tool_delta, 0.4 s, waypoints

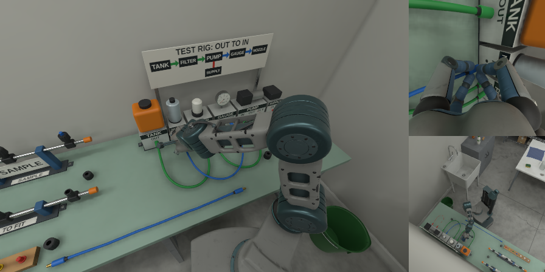R -96 565 498, -22 77 59, 46 -45 76, 10, tips 0 -20 156, 11 0 152, 0 10 152, -20 0 156. Base. Head -4 47. Camera 635, 0 73 68, 100 0 0

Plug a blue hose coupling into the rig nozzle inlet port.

R500500500500500500501t500503499i504500502m500504502r507500497 B500500500
